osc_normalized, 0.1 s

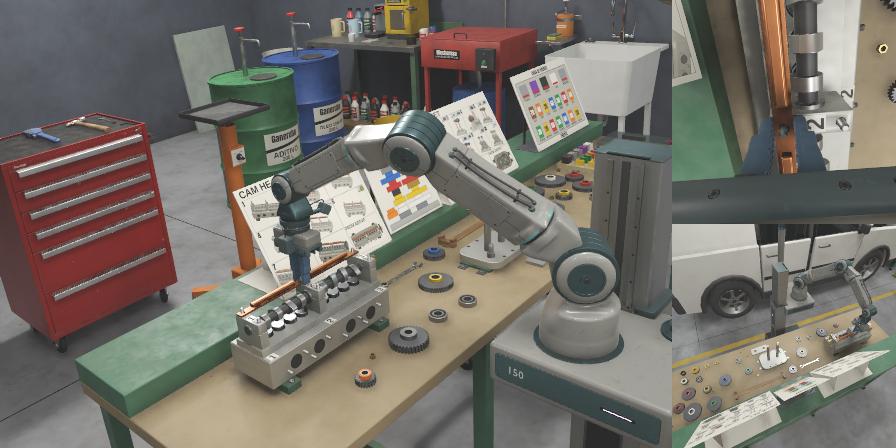R 252 -579 177, 1 0 -100, -2 100 0, 18. Base. Camera 1139 510 906, -62 -67 -40, -70 71 -9

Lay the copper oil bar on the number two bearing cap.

[0.000, 0.000, 0.000, 0.000, 0.000, 0.000, 0.46, 0.000, 0.000, 0.000]
